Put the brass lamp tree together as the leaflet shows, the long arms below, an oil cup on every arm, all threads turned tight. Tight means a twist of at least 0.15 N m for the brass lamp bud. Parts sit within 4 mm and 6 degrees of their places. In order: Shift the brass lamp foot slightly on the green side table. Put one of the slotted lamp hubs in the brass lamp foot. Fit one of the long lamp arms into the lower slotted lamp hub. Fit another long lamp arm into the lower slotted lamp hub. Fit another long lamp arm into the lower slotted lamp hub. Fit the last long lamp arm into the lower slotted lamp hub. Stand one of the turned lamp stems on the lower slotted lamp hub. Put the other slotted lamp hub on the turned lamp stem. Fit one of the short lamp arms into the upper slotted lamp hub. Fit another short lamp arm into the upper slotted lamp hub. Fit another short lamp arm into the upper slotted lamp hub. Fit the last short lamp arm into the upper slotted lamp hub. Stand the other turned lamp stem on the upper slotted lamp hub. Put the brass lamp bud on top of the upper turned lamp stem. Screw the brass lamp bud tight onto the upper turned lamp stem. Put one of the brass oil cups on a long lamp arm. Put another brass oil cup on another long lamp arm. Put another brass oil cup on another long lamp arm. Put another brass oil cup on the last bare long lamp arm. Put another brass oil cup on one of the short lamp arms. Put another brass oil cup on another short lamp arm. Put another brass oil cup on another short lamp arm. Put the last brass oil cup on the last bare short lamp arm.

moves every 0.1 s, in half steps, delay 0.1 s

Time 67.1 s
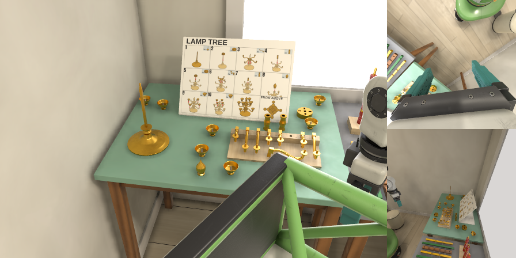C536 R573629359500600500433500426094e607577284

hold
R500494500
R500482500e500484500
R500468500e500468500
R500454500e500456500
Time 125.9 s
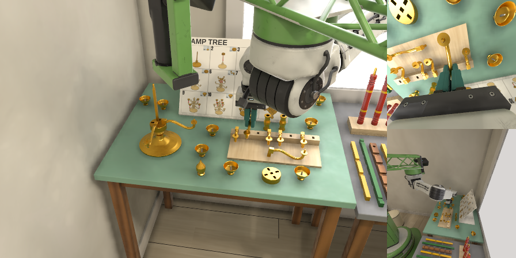C536 R539670487501600504405500531008e610573463

R391432550500556500500
R395426553500564500500
R399424555499570502500
R399424555500574503500
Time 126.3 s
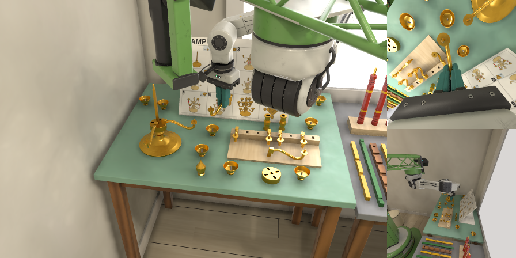C536 R517655497503600502426501567008e593569477

R394428552500578503500
R387436544500576503500
R378452533500572503500
R370470517500566503500
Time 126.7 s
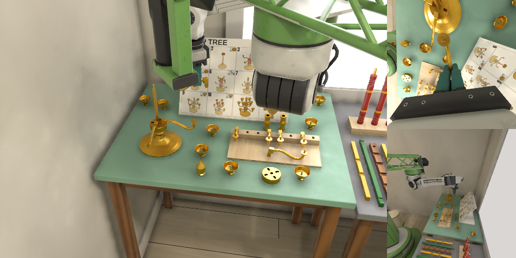C536 R494642507502600500471500596008e573564485

R367498496502554501500
R370524478502544501500
R378548464502534501500
R389562455500526503500
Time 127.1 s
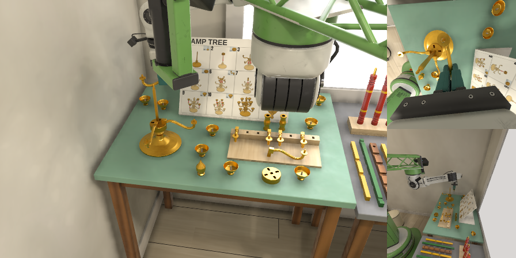C536 R467643506501600500509500600008e548565490

R410576450502516501500
R432582451502508501500
R468574462
R496554478
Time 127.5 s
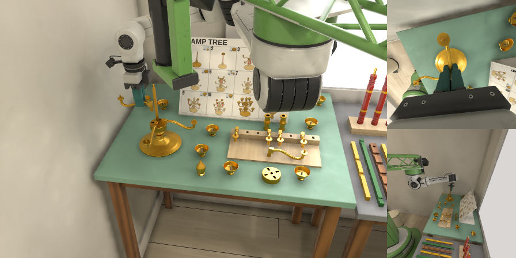C536 R449658496501600500519500598008e529574491

R509528491
hold
hold
hold
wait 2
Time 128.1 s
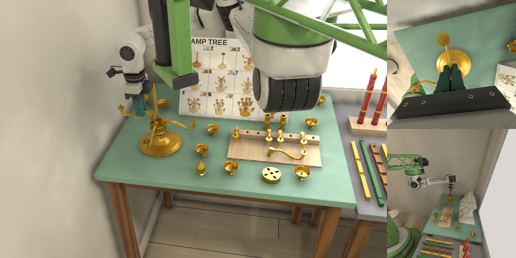C536 R450663495501600500519500598008e528577491

R503498500
hold
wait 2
R500506500
R498514499500502503500
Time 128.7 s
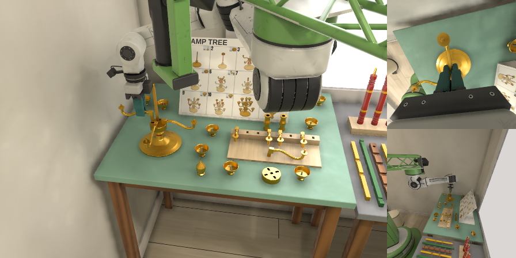C536 R450663495501600500519500598008e528577491

R498518499
R500516500
R500518500
R500520500
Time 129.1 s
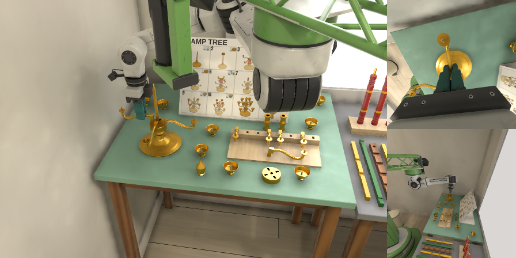C536 R450667495500600500520500598008e528579491

R500518500
R500514500
R500508500
hold
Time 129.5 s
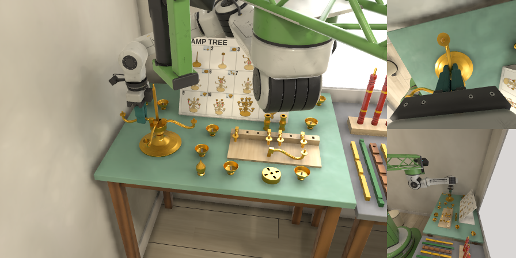C536 R450671495500600500520500598009e527582491

hold
R500500500
R500498500500500500510
R500498500500500500508
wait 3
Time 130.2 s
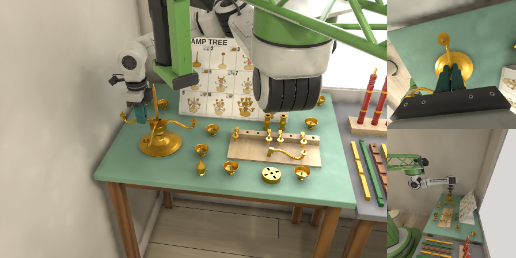C536 R450671495500600500520500598013e527582491

hold
hold
hold
R501482498
R500464500
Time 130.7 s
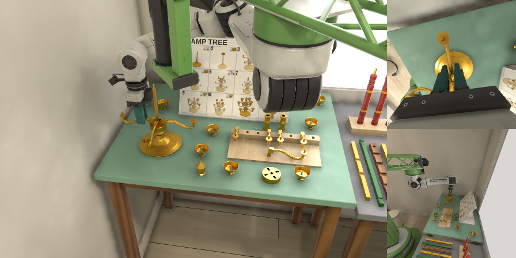C536 R450671495500600500520500598016e527582491

R501442513500502500500
R502432528500508500500
R512428563500520500500
R524434591498532499500
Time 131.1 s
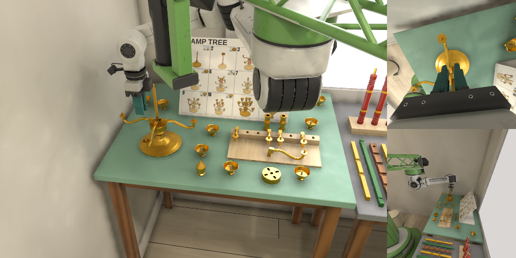C536 R450660497500600500522500598016e529576491

R549448604498544496500
R572464598498552496500
R599486578500562497500
R618504552500570497500
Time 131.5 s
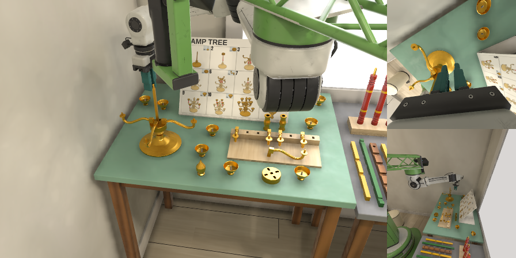C536 R460649517502600499549500587016e535572491

R629518526498578496500
R631524506495582497500
R629528489494586498500
R624530478494588498500
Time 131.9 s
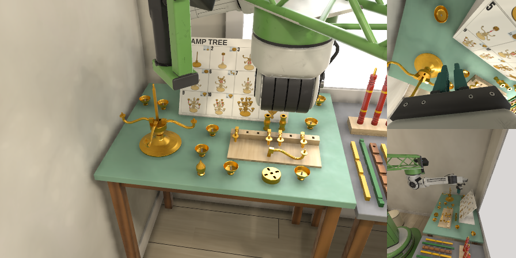C536 R485652524502600496587500549016e555570491

R617532471494588498500
R614532468494588498500
R610530463494590501500
R609530458493590503500
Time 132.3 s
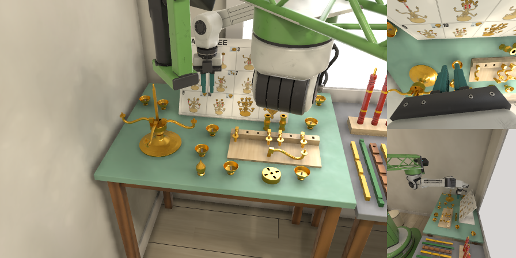C536 R510659518499600491599500487016e577569485

R609530450495588504500
R610530446495588504500
R609528438495586504500
R606526431495584504500
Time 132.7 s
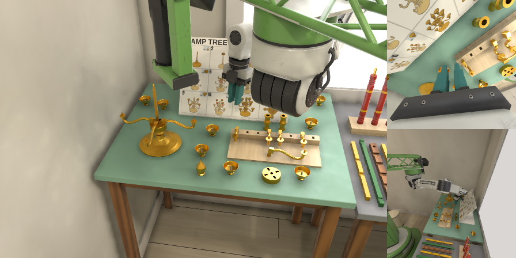C536 R533665508490599491572501430016e598567472

R601524417498578503500e592494403
R595520408498570503500e590498392
R582516399498562503500e578500388
R570516393498556503500e570504383
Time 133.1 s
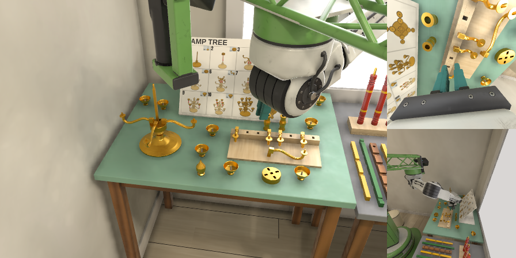C536 R554670492484599496523500403016e617565452

R550522393500546503500e556504395
R533528406500538503500e540522413
R513536438499526502500e528544444
R501538471497516500500e516550477
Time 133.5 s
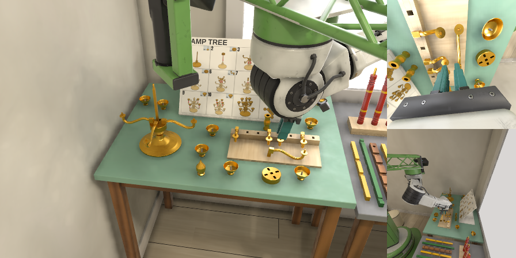C536 R565674471481598503488501401016e629567430

R496524492500508500500
hold
R500502500
hold
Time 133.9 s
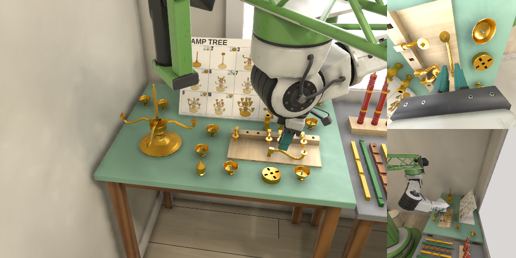C536 R565680467481598504480500402016e631573427

hold
hold
R497516500498498499500
R494532501
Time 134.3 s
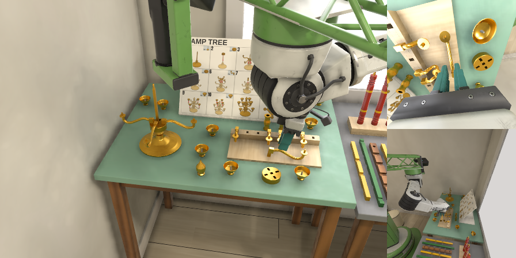C536 R565680467481598504481500402016e631574427

R493538500e500548507
R494530498e510554490
R497518500e505540489
hold
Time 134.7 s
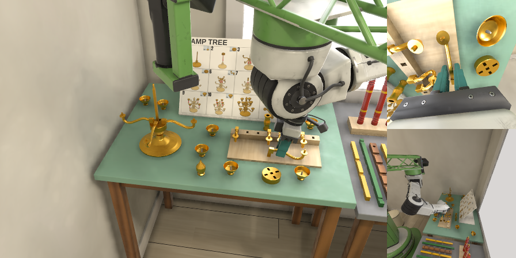C536 R563687467481598503481499402016e631582428

hold
R498500499500500500483
R498498499
hold
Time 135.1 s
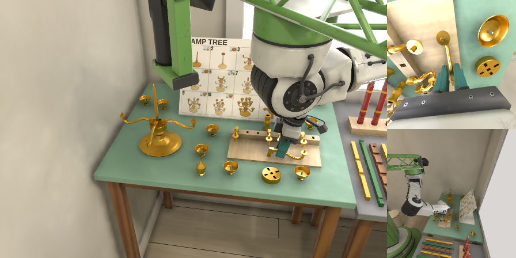C536 R563688467481598503481499402016e632584428

hold
hold
hold
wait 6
R501484498
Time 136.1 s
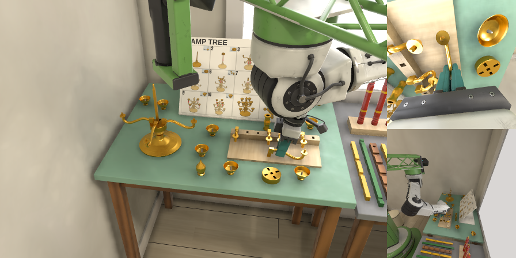C536 R563687467481598503481499402008e632584428

R503468500
R502454501501498498500
R495446504500494500500
R473432517500486500500
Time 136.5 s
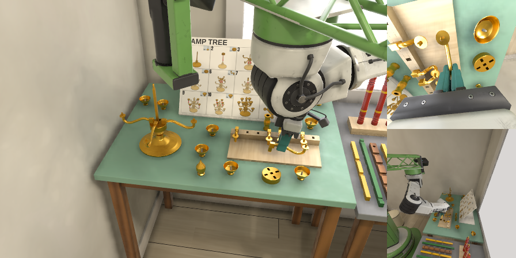C536 R563681467482598503482500402008e632579427

R444424536498478499500
R415426553500468497500
R400434561500460497500
R390444564501450496500
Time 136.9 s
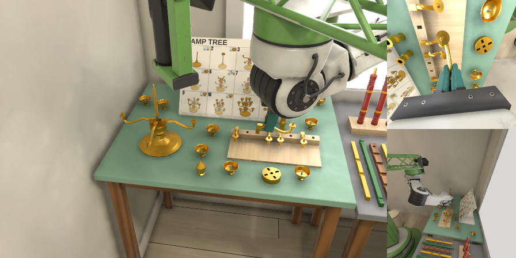C536 R551666475483599500500500400008e627570438

R385454565501442496500
R380464564502434497500
R377470562502428497500
R376478559503424495500
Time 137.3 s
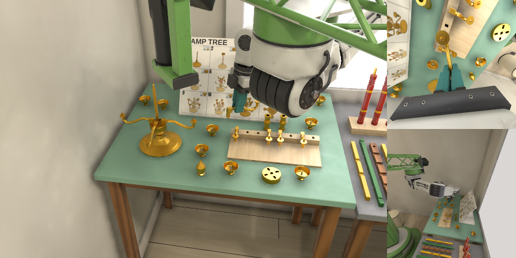C536 R527657489488599493543499410008e609568463

R373484557505424496500
R371490553505428496500
R369494549505434496500
R368500543506442499500
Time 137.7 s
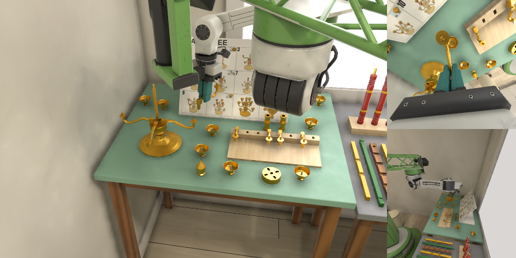C536 R500654500495599491583499444008e583571483

R368508536504452501500
R375522523504462501500
R390534510506472499500
R429540493504482501500
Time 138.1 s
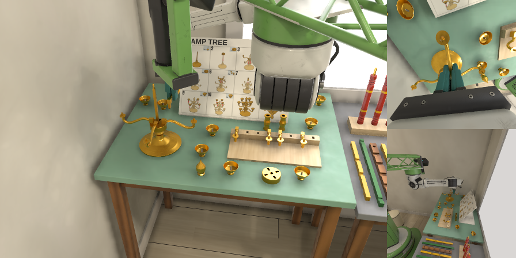C536 R473657507499600492597499474008e555576491

R463538483502490501500
R489524487502496501500
hold
hold
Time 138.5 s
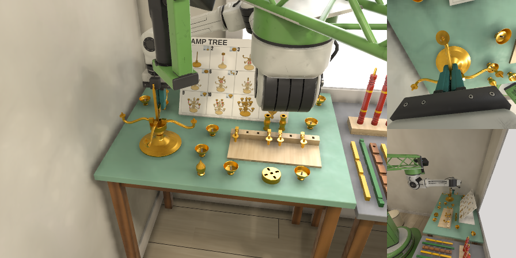C536 R466664504499600493598500481008e544581493

hold
hold
R503506500501500498500
R503514500
R501518498503500500500
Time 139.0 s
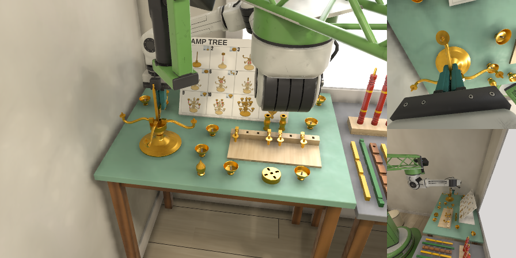C536 R466664504500600494598499481008e544581493

R501518498
R501520498
R503522500
R503520500
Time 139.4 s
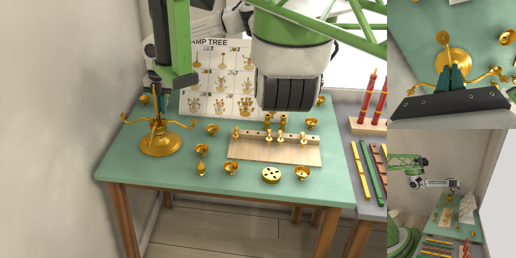C536 R466669504499600495598500481008e544583493

R503514500
R501508498
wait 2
R503500500
R503498500500500500510
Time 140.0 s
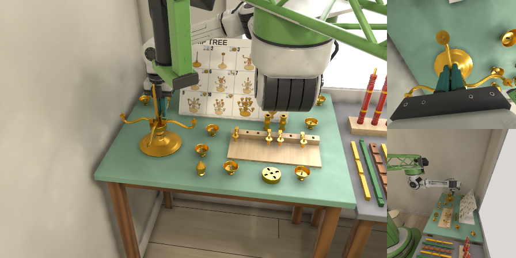C536 R466671504499600494598500481008e543585493

R503498500500500500508
hold
hold
hold
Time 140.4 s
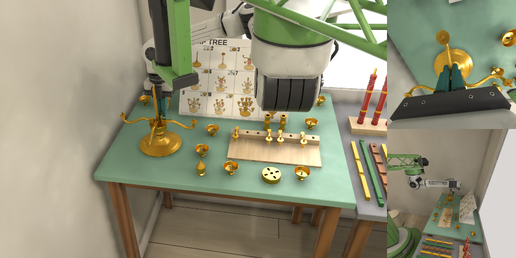C536 R466671504499600494598500481013e544585493

hold
hold
hold
R499484502
R502466501
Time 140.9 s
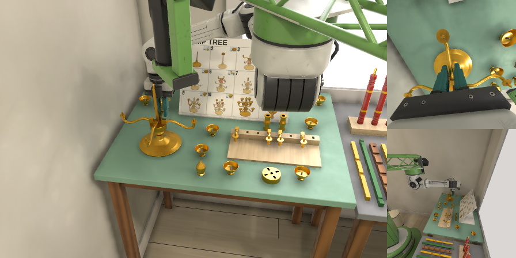C536 R467671504499600494598500481016e544585493

R510448500
R527440500500500500503
R563450498501500498500
R600466495506500499509
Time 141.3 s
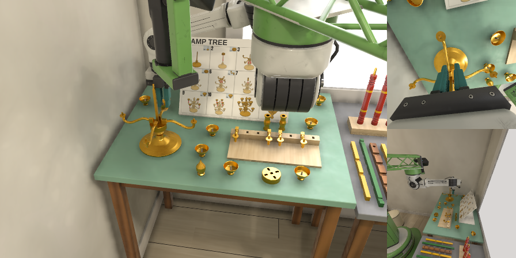C536 R470660504499600495598500481016e547579492

R621488496511500498500
R629502499515500496509e611472472
R630512504521502495500
R631516510526502494506
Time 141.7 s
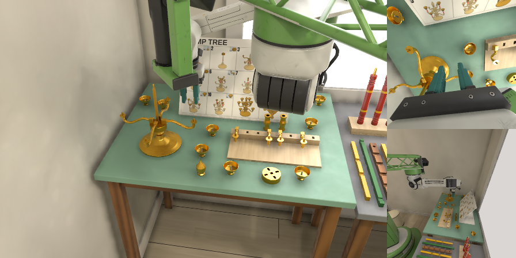C536 R495658504501600504598500481031e568571488

R628516513533500492500
R628518513537500492500
R629518506537500492500
R629518499535502493500
